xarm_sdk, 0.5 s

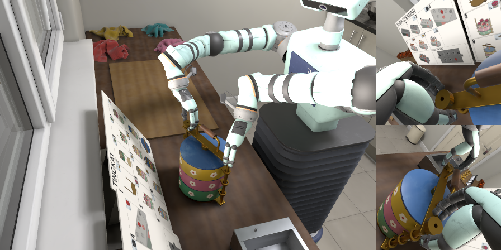R 549 69 214, 0 1 -100, -22 98 1, 35, tips 12 15 104, 18 63 105, 3 63 105. L 475 245 213, 0 0 -100, -58 -82 0, 35, tips 13 -15 105, 18 -63 105, 4 -64 105. Base. Camera 777 778 796, -24 -75 -62, -96 26 5
right.set_servo_cartesian([549.2, 69.1, 213.6, 179.5, -0.2, -167.3])
right.set_gripper_position(372)
right.move_thumb(12.3, 15.5, 104.3)
right.move_index(17.6, 63.4, 105.0)
right.move_middle(3.0, 63.3, 105.2)
left.set_servo_cartesian([475.3, 245.4, 213.5, -180.0, 0.0, -35.4])
left.set_gripper_position(372)
left.move_thumb(12.8, -15.3, 104.6)
left.move_index(17.7, -62.7, 105.1)
left.move_middle(3.5, -63.6, 105.3)
base.move(0.0, 0.0, 0.0)

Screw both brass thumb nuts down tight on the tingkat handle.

right.set_servo_cartesian([550.9, 69.7, 213.9, 180.0, -0.1, -167.9])
right.set_gripper_position(238)
right.move_thumb(12.4, 20.6, 104.4)
right.move_index(17.6, 56.9, 105.0)
right.move_middle(3.1, 55.1, 105.2)
left.set_servo_cartesian([476.6, 246.0, 212.6, -180.5, 0.2, -35.9])
left.set_gripper_position(224)
left.move_thumb(12.9, -22.8, 104.6)
left.move_index(17.7, -56.2, 105.1)
left.move_middle(3.6, -55.3, 105.3)
base.move(0.1, -0.1, 0.0)
